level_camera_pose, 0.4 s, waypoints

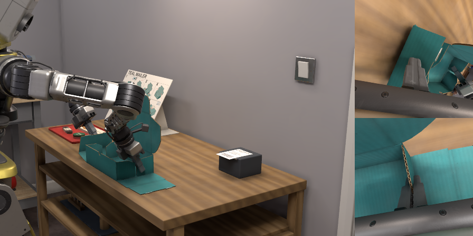R -126 591 1707, 39 88 28, 58 0 -81, 2. L -330 548 1973, 55 78 -30, 61 -62 -50, 0. Base. Camera 1423, 0 23 97, 100 -1 0
R468648677539588528558500419002 L417637743555578470561438450000 B500500500

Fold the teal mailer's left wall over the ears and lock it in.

R469648677539588527559499419000 L415639742554578469554440441054
